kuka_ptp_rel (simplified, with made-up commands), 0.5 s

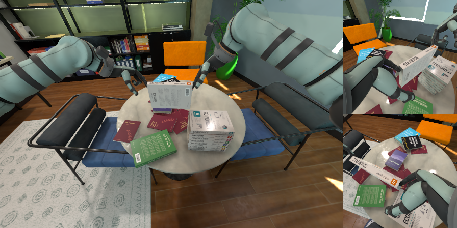R joints 103 42 -57 68 135 -102 93, 587 -21 1054, -52 48 -71, 84 12 -53, 41, tips 13 3 104, 13 75 106, 5 37 63. L joints 86 76 -55 93 135 -68 54, 575 178 1040, -28 -61 -74, -95 26 14, 40, tips 12 -3 105, 13 -76 105, 5 -37 62. Torso joints 167. Base. Head 7 31. Camera 201 11 1284, 71 11 -70, 12 -99 -3

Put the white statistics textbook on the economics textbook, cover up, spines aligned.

R: PTP_REL {A1 -4.28, A2 10.70, A3 2.74, A4 2.05, A5 5.98, A6 -5.45, A7 -6.42}
R: GRIP(39.9)
L: PTP_REL {A1 7.36, A2 -10.21, A3 -4.88, A4 2.46, A5 -12.68, A6 4.65, A7 15.11}
L: GRIP(42.9)
